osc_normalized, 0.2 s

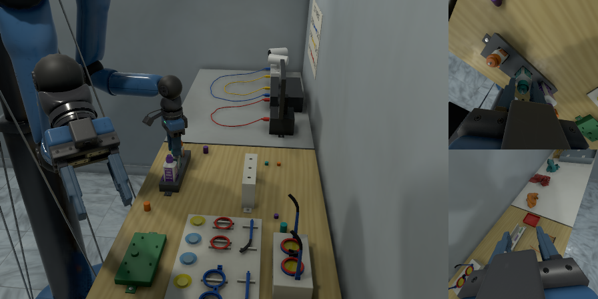R 354 -572 421, 49 -65 -58, -80 -60 0, 54. L 277 150 96, 0 0 -100, 53 -85 0, 33. Base. Camera 575 -1009 766, -10 86 -49, 99 11 0

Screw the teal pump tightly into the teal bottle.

[0.000, 0.000, 0.000, 0.000, 0.000, 0.000, -0.15, 0.000, 0.000, -0.002, 0.001, 0.000, 0.654, 0.31, 0.000, 0.000, 0.000]
